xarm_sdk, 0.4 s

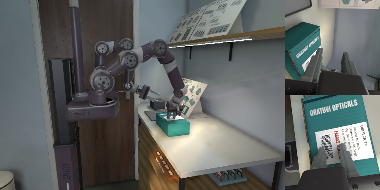R 486 -14 977, -1 53 -85, 100 1 -1, 30. L 442 144 1068, 89 -26 -38, 36 -12 92, 40. Base. Camera 62 -1061 1363, 21 95 -22, 98 -22 0
right.set_servo_cartesian([486.5, -14.0, 976.9, -179.6, -32.2, 90.4])
right.set_gripper_position(268)
left.set_servo_cartesian([442.2, 144.5, 1067.8, 112.4, -0.6, 73.2])
left.set_gripper_position(364)
base.move(0.0, 0.0, 0.0)

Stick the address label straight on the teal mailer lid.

right.set_servo_cartesian([485.7, -13.4, 972.8, -179.6, -32.1, 90.3])
right.set_gripper_position(271)
left.set_servo_cartesian([450.0, 187.2, 1081.3, 115.2, 0.0, 68.3])
base.move(-0.1, 0.1, 0.0)
